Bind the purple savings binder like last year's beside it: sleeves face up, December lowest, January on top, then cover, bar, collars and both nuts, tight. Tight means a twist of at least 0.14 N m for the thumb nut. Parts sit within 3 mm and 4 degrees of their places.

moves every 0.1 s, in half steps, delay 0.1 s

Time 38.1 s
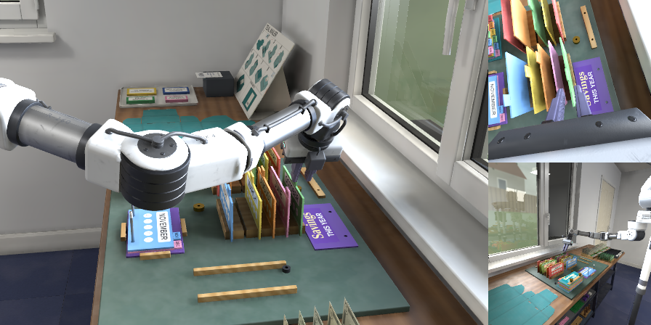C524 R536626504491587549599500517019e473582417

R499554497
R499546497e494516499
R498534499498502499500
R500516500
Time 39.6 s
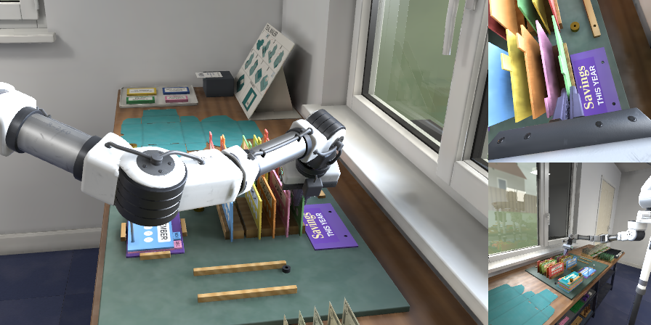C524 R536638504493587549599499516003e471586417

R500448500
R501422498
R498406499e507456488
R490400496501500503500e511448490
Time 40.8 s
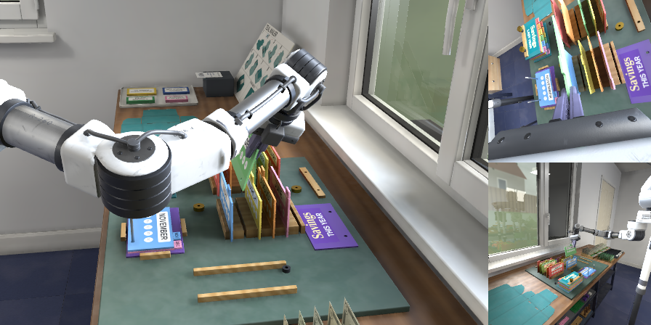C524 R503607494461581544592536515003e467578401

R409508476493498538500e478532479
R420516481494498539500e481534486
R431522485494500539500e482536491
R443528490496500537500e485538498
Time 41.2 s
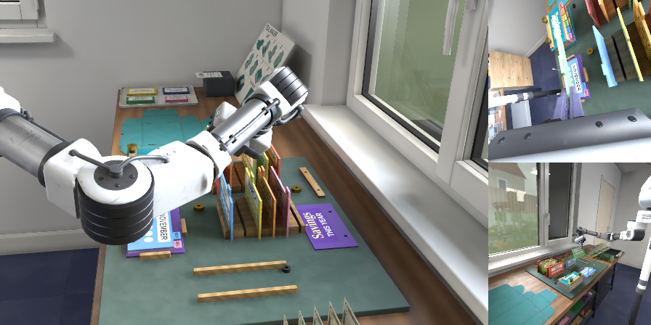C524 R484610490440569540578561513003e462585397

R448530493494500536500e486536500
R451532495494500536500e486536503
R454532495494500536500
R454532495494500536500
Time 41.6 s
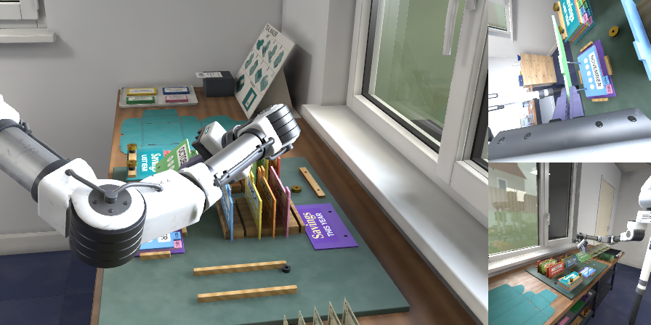C524 R473616488423551538558581510003e459593398

R455532496494500536500
R461532494495500535500
R472534496495500530500
R485536498495500523500e491524511
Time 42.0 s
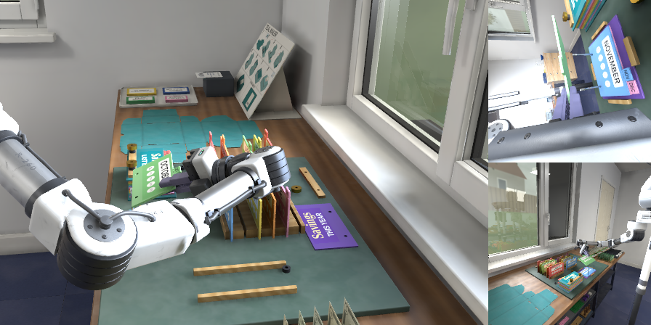C524 R464623487412530537535594506003e455602399

R493534500498500515500e497516512
R499520502499500506500
R500506500499500502500
hold
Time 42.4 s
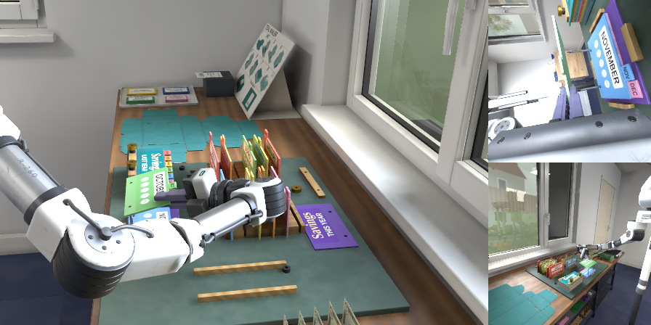C524 R462629487410522536526597504003e454604401

R500500500
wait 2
R500502500
R500504500502498501500
R500508500
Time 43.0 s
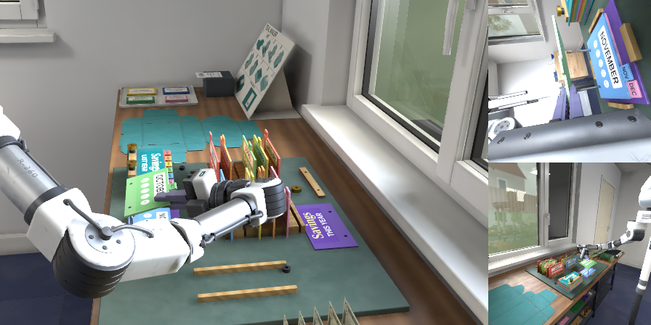C524 R462629487409522536525597505003e454605401

R502508501
R500508500
R500508500
R500510500
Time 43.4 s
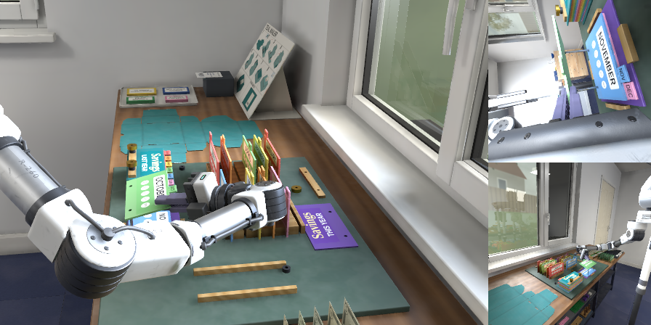C524 R462631487409522536525597505003e454605402

R500510500
hold
R500502500
hold
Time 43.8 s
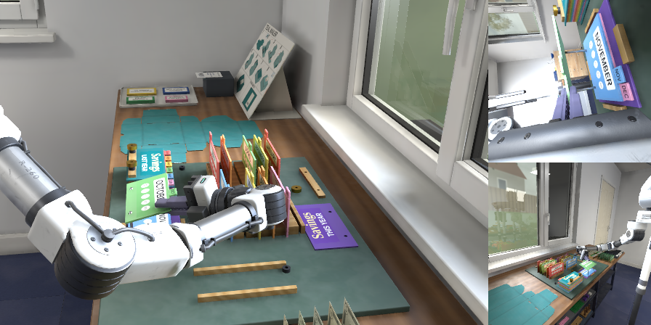C524 R462633487409522536525597505003e454606402

hold
R500520500
R500538500499500497500
R500542500
R500536500e500506507
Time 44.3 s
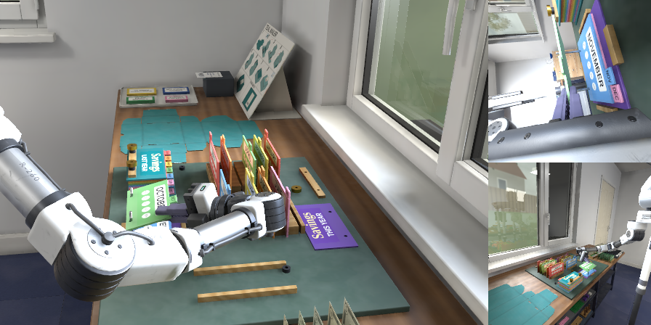C524 R462639487409523535526596505003e453608404

R500520500501500498500
R500506500
hold
hold
R500500500500500500540
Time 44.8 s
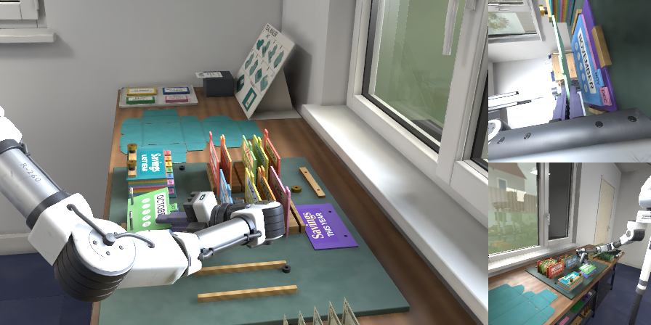C524 R462642487410524536527596505003e453608404

R500500500500500500540
R500500500500500500540
R500500500500500500540
R500500500500500500540
R500500500500500500539
hold
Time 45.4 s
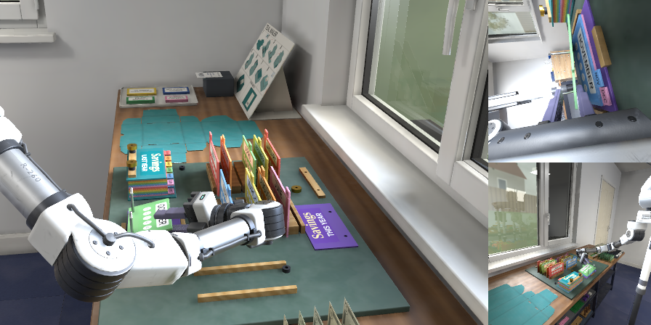C524 R462642487410524536527596505040e453608404

hold
hold
hold
R512496496
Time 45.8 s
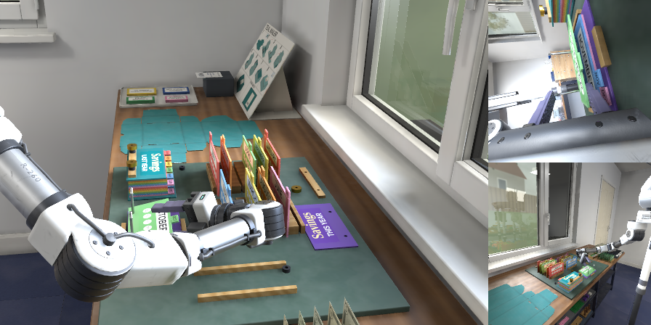C524 R462642487410524536527596505058e453608404

R531492489
R545484485500500496496
R551476487503500488500
R544470497504500479488e522464495
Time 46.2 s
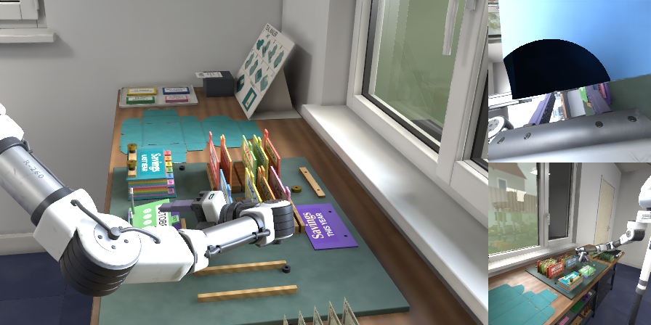C524 R469639484410526536530595505058e457605405

R528466508505500470500e517462485
R518464516506500464492
R515462517506500464500
R517462515506500464492
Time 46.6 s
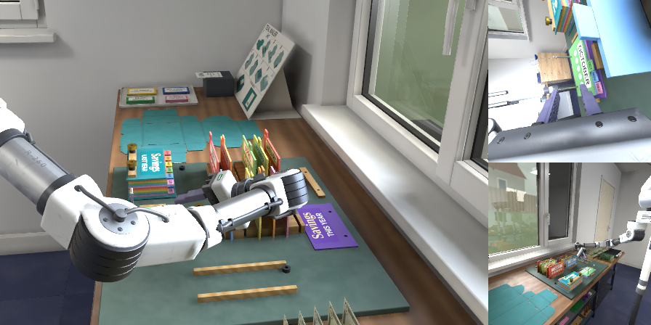C524 R476632486418545537551586509037e460597402

R518464516506500464500
R519464519508502465492e505468484
R520466524508502465500
R529472537506500464496
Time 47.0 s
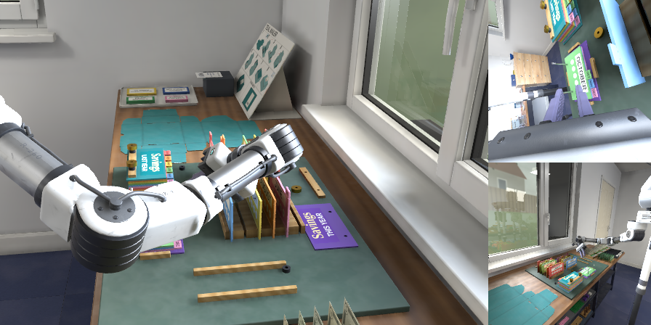C524 R480623490434563540572568513021e461591399

R539482558506500464500
R547492576506500468500
R552502587505500473500e538478557
R556508592504500474500e538478564
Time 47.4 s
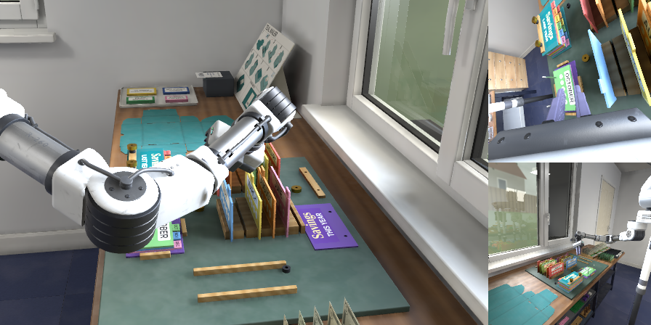C524 R489620504451576542587547516017e468586408

R555510593504502474500e535482569
R555510593506502475500e529484570
R557510594506502475500
R557510594504502474500
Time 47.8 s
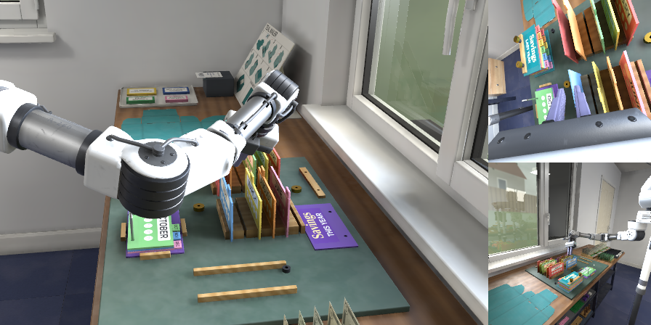C524 R501622524466583545594529517017e474582424

R555510593504500474500
R554510591504500474500e515482578
R554510588504502474500e512480576
R546508574504502479500e505488567
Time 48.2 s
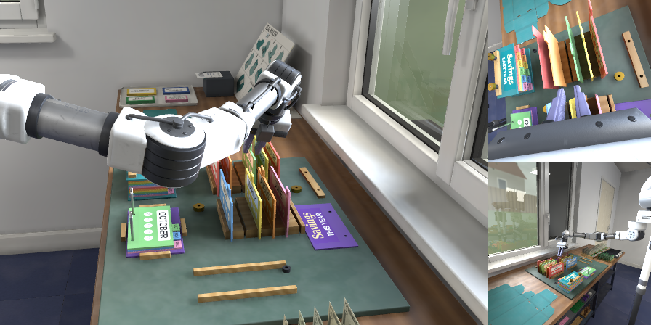C524 R513624544482586548598510518017e478578441

R533506553502502485500e501492548
R520504532504502490500
hold
hold
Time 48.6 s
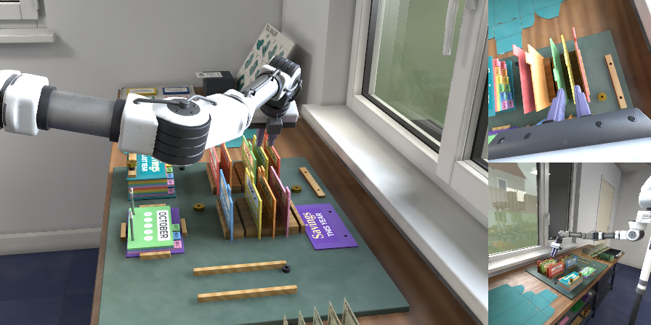C524 R519624555491586550598500517017e478577448

hold
hold
hold
R502516501498500499500
R502534501
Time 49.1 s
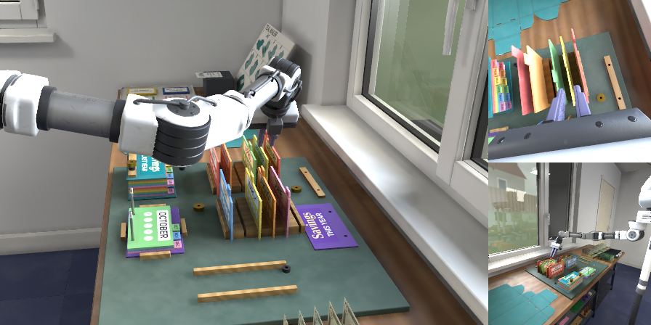C524 R519625555492586550599500517017e478578449

R500548500
R500552500
R500544500498500499500
R501532498e496510502
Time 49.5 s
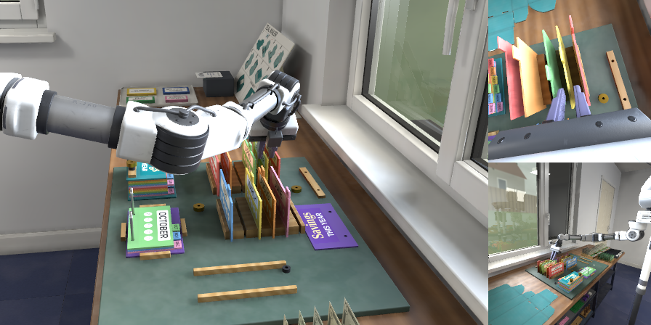C524 R520635555492587549599500517017e476583450

R500516500e498500496
R500504500501502498500
hold
R500500500500500500482
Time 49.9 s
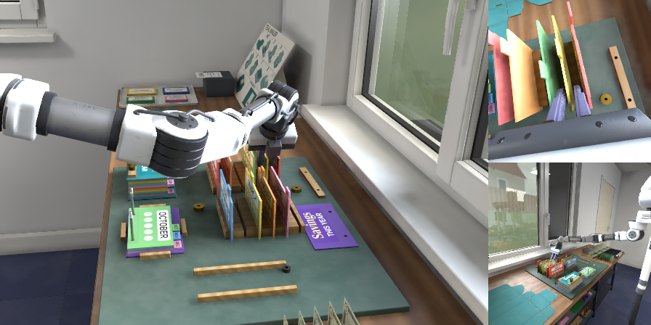C524 R520638554493587549599499516017e476583449

hold
hold
hold
hold
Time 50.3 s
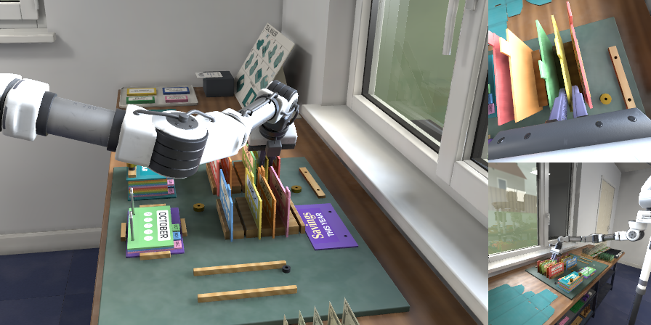C524 R520638555493587549599499517003e476583449

hold
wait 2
R500476500
R500450500
R501424498
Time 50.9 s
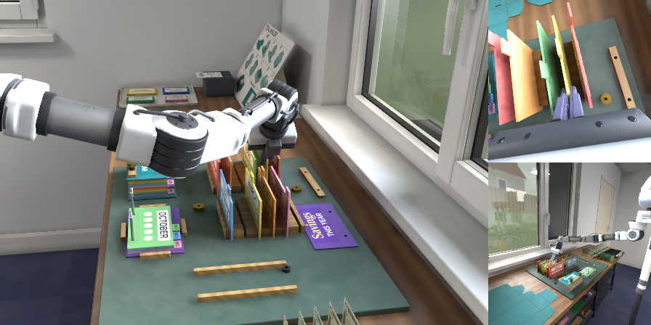C524 R520634555493587549599499517003e477581449

R501408498e512452496
R497400493499500502500e511446493
R487406483499500506500e508456484
R467434455498500515500e504480460
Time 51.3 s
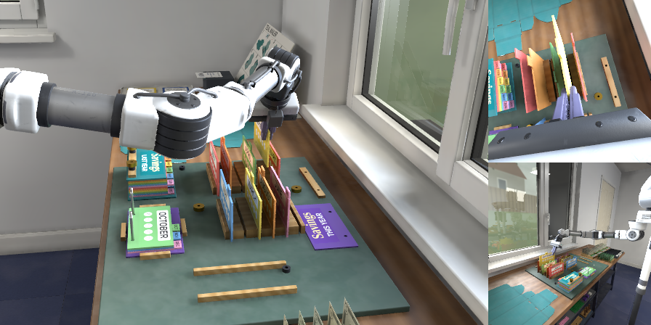C524 R519615554492587548599500516003e479571447

R448468428497500524500e500500436
R441488414496498528500e494512426
R439496410495498530500
R436498410494500532500
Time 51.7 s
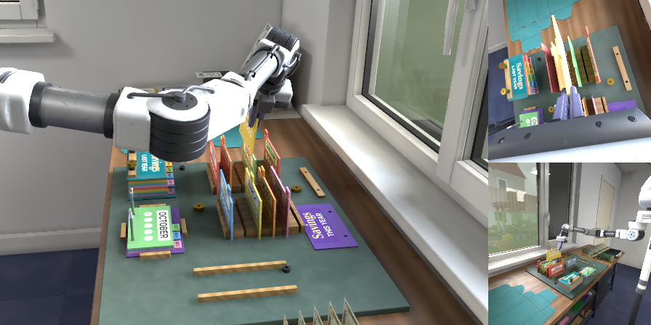C524 R508608538477586546597517516003e478573431

R435498412494500532500
R437496411494498532500e476524429
R437498411494498532500e474522432
R437502416495498535500e471528437
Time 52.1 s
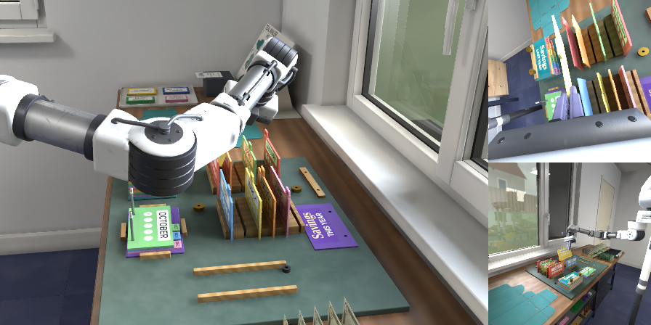C524 R494607519459580543591539515003e473578415

R437510423494500536500e468534445
R441518435494500536500e470538458
R447522446494498536500e471540468
R453528454493498538500e475540480
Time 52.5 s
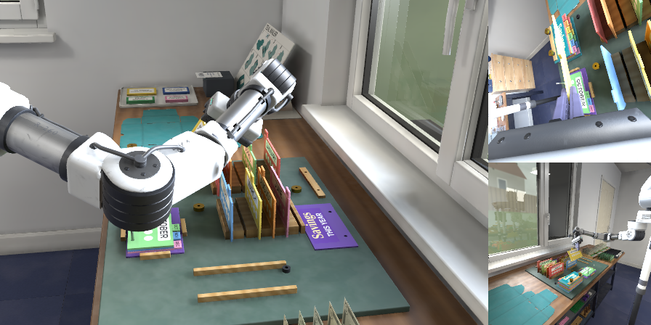C524 R481609503439569540578561513003e467586405

R456532461493500538500e475540484
R457532466494500536500e474540486
R459530467494500536500e474540486
R460530466494500536500e471540486
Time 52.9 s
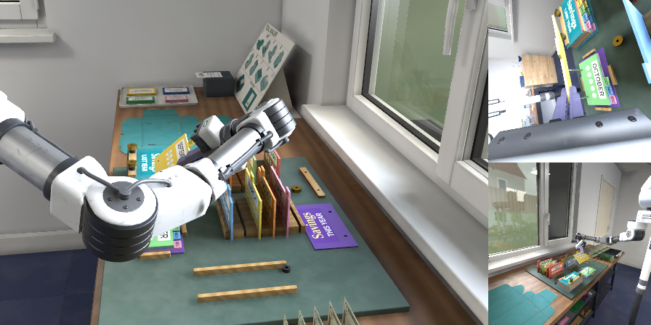C524 R471616495422551537558581509003e461595402

R460530466494500536500e471538486
R466532472495500535500
R476536478495500530500
R487536487496498521500
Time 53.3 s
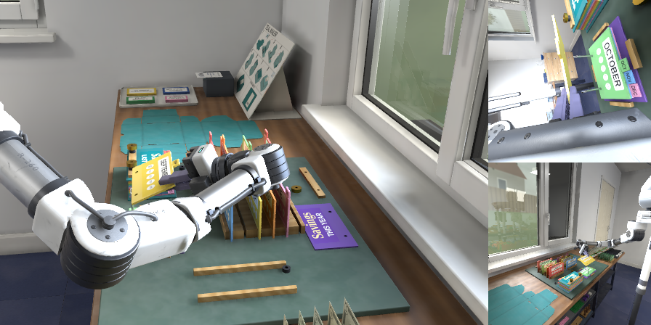C524 R464623488412530536534594505003e455603400

R496532495496498514500
R500520500499500506500
hold
R500500500
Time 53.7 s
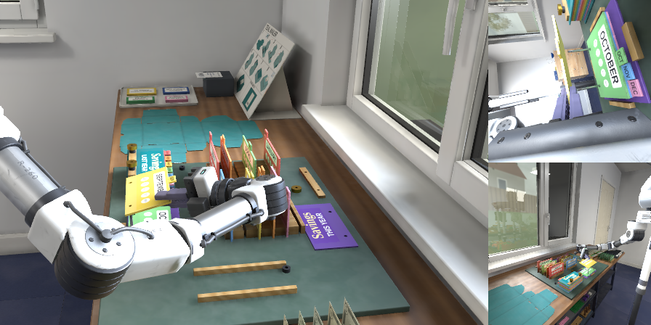C524 R462629487409522535525597504003e454606402

hold
hold
hold
R500504500
R500508500
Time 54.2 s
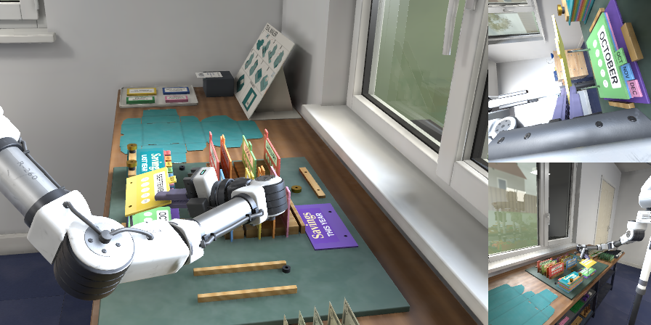C524 R462629487409523535526597504003e454606402

R500510500
R499510502
R499510502
R500508500
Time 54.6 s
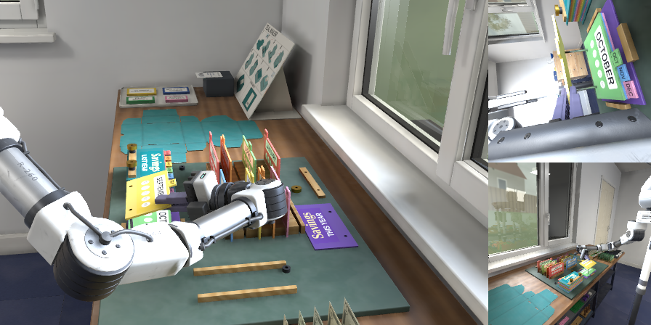C524 R462631487409523535526597504003e453607402

R500508500
R500510500
Re501496498
hold
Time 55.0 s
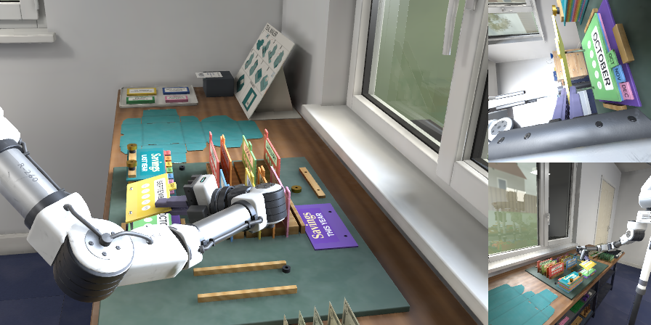C524 R462633487409523535526597504003e453607403

hold
hold
R500520500
R500538500
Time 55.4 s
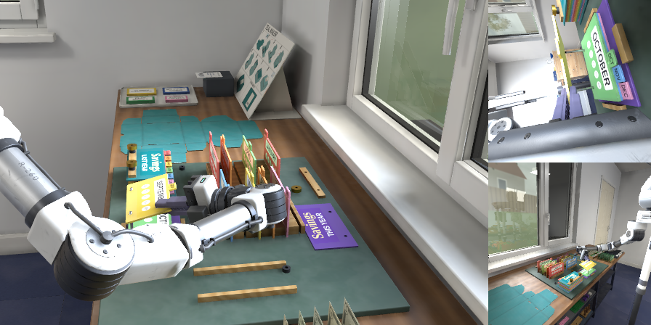C524 R462634487409523535526597504003e453607403

R500542500501500498500
R500536500
R498522499501500498500
hold
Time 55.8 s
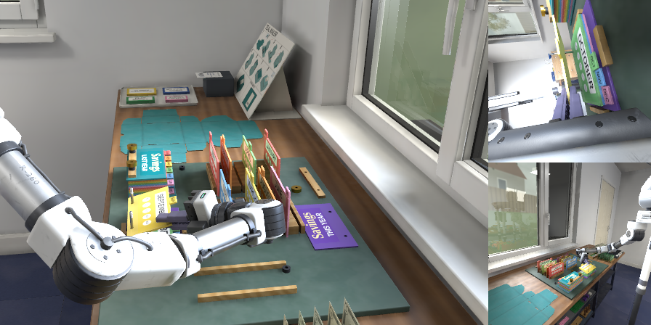C524 R462642487409523535527596505003e452610405

R500500500
hold
R500500500500500500540
R500500500500500500540
R500500500500500500540
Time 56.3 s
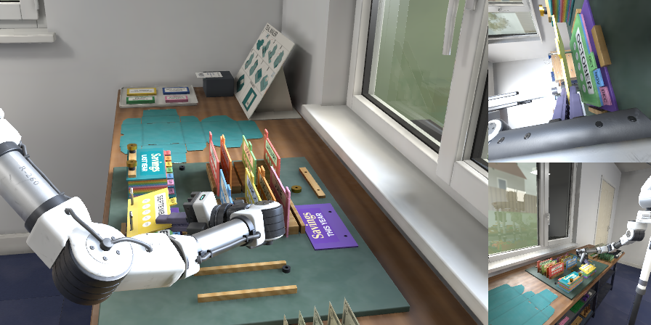C524 R462642487410524535527596505011e452610405

R500500500500500500538
hold
hold
hold
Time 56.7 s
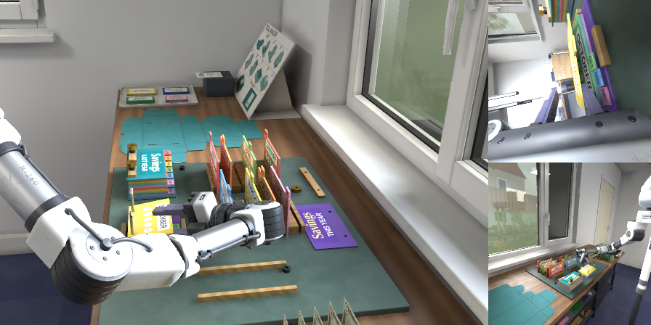C524 R462642487410524535527596505048e452610405

hold
R504498498e506492499
R521494492e520474498
R542488486501500498496e532458501
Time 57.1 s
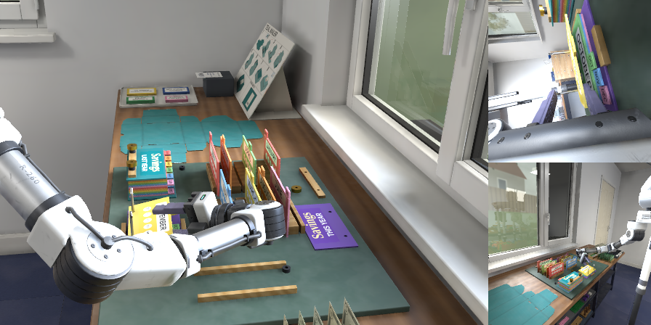C524 R464641486410524535527596505049e454608404

R551478487501500491500e533458504
R547472492502500482490e523462498
R534466502505500473500e515466488
R523464512507500467489e508464479
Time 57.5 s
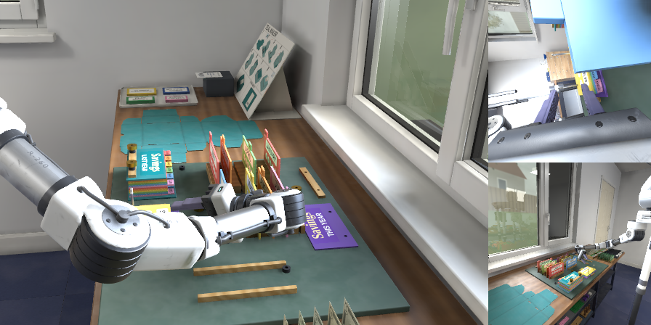C524 R474635484413534536539592507039e459599404

R518462516507502462500
R517462518507502462493
R517462518506500464500
R517464518506500464495
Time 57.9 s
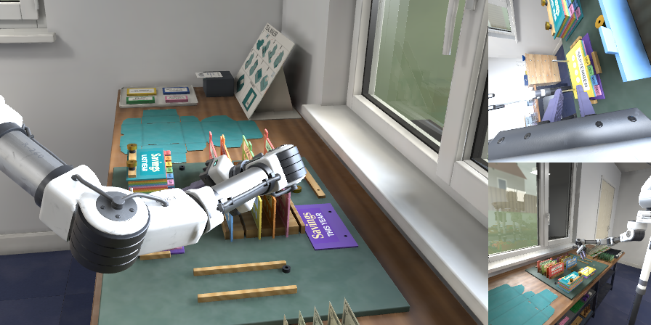C524 R478627488426555538563577511026e461592399

R523468517506500464500
R532470517506500464497e506466487
R542478519507500462500e510468495
R554490520507500462500e511476502
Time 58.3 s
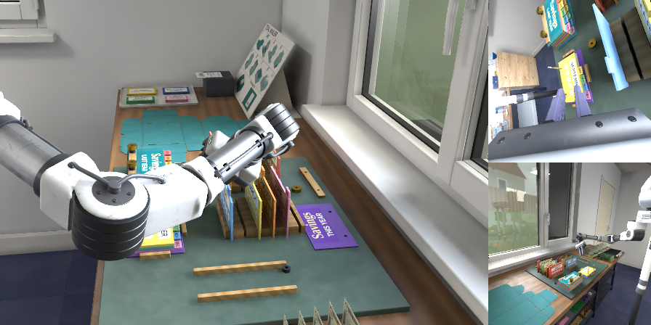C524 R485621492444572541582555514018e462585397

R567500521506502464500e513482510
R578506523506502464500e514486516
R583512521506500464500e514490518
R586512521507500462500e513492517
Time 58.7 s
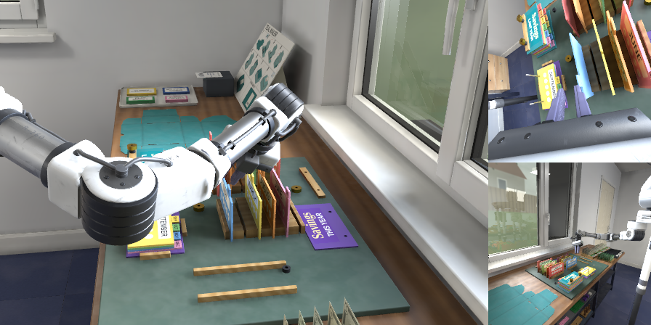C524 R501622497466583545594530516018e465582401

R586512521507500462500e511494516
R579510521507500467500e511496516
R563508516505502473500
R546506510503502480500
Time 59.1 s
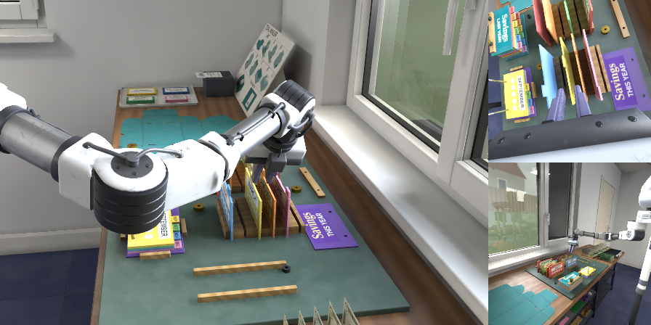C524 R518624501487586549598505517018e467581404

R525504506502500489500
hold
hold
hold
hold
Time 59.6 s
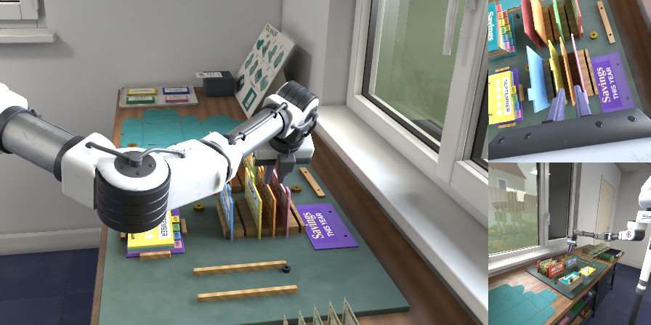C524 R521624501491586549599501517018e468582405

R500518500
R500536500499502497500
R500550500
R500554500499500497500e493520500
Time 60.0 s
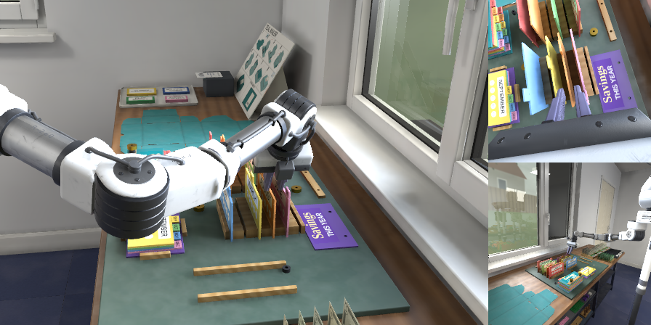C524 R521631501492587549599499516018e467585405

R500546500
R500532500
R500516500
hold
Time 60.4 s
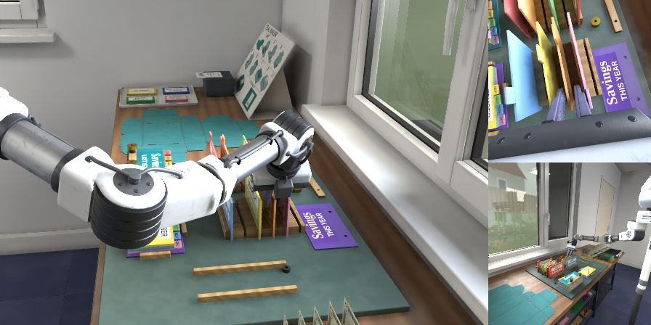C524 R521638501493587549599499517018e466588405

hold
R500500500500502500482
hold
hold
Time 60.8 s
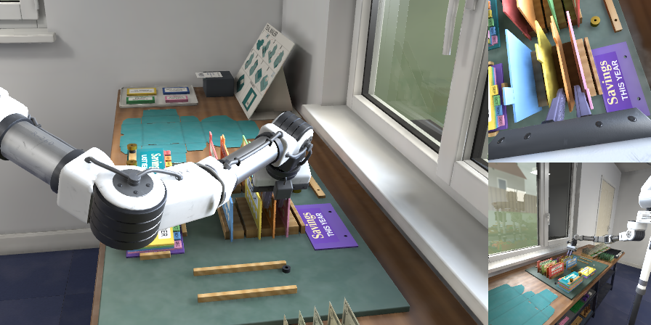C524 R521638501493587549599499516018e466588405

hold
hold
hold
hold
hold
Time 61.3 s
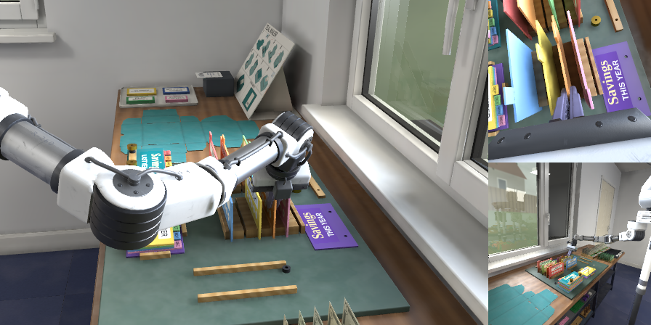C524 R521638501493587549599499516003e466588405

R500498500
R497494501500500500500
R497476501
R500452500
R501426498e510460495
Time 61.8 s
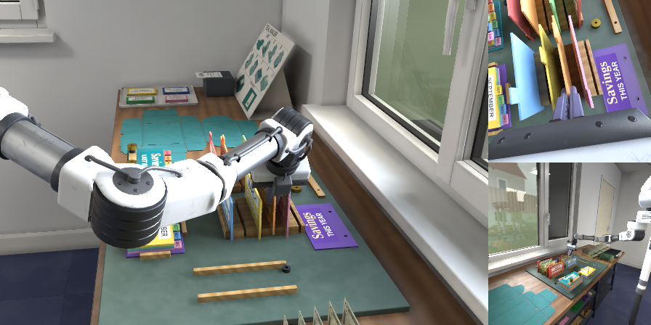C524 R521633501493587549599499516003e466586405

R498408499e513450494
R492400497500498504500e512450496
R480406494499498509500e511454497
R457436485497500520500e502468489
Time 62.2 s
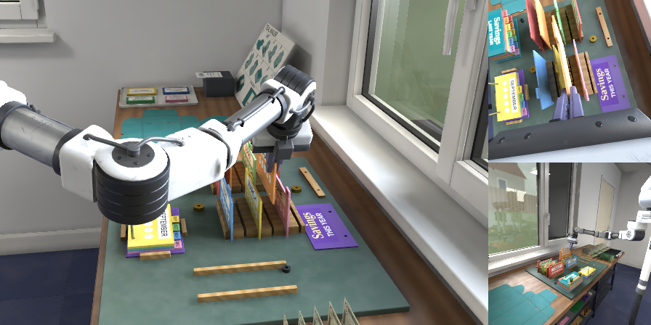C524 R519612501490587548599502517003e469575403

R435468476495500530500
R425488472494500536500
R424496474493500538500
R424498474494500539500e490512486
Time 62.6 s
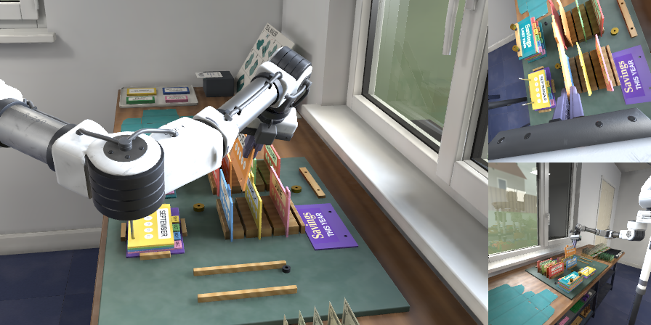C524 R504608496469584545595527515003e467575400

R426498475496498537500e488514485
R429504477494498536500e487520487
R433510482493500538500e487522490
R439516485493500538500e488526493
